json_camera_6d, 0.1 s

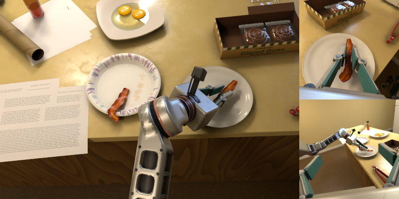R 521 38 456, -95 -15 27, 26 -84 47, 144. L 195 -19 765, 66 -22 72, 66 64 -40, 18. Camera 716, -6 -49 -87
{"right": {"position": [0.521, 0.038, 0.456], "rotation": [-0.157, -0.515, -0.843, 0.263, -0.844, 0.467], "gripper": 0.144}, "left": {"position": [0.195, -0.019, 0.765], "rotation": [0.369, -0.738, -0.566, 0.656, 0.638, -0.404], "gripper": 0.018}}

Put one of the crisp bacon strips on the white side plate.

{"right": {"position": [0.520, 0.038, 0.456], "rotation": [-0.157, -0.515, -0.843, 0.262, -0.845, 0.467], "gripper": 0.144}, "left": {"position": [0.195, -0.018, 0.765], "rotation": [0.369, -0.737, -0.567, 0.653, 0.639, -0.406], "gripper": 0.017}}
